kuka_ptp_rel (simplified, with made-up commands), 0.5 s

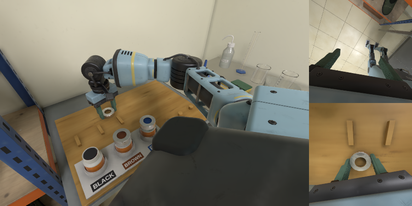R joints 103 49 -81 83 -96 92 39, 561 -336 26, -1 0 -100, 9 100 -1, 55. L joints 43 126 12 130 -41 92 -142, 261 345 293, 0 0 -100, 0 -100 0, 110. Torso joints 442. Base. Head -56 40. Camera 141 -71 455, 43 -64 -64, -83 -55 0

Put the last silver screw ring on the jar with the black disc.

R: PTP_REL {A1 2.86, A2 0.62, A3 0.18, A4 1.93, A5 1.92, A6 2.12, A7 -1.05}
R: GRIP(43.7)
L: PTP_REL {A1 0.26, A2 -0.01, A3 0.02, A4 -0.06, A5 0.10, A6 0.17, A7 -0.02}
